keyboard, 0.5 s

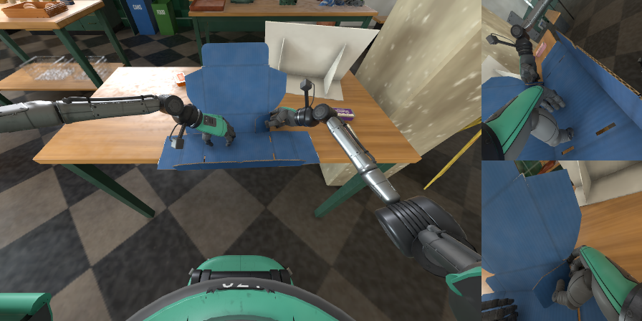R 89 426 491, -88 47 -5, 11 31 94, 10, tips 17 29 104, 18 63 106, 6 44 68, -10 40 63, -21 39 57. L -79 444 398, 0 97 24, -100 2 -7, 47, tips 16 -15 124, 21 -76 126, 4 -79 126, -12 -80 121, -28 -82 109. Base. Head 0 46. Camera 1263, 0 81 58, 100 0 0

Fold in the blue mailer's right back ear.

R> a4 f1 k1 q1 j1 x10 thumb 1 8 -1 index 1 -7 0 middle 0 1 -5 ring 0 0 -5 little 0 1 -4 L> z3 thumb 0 1 0 index 0 -3 0
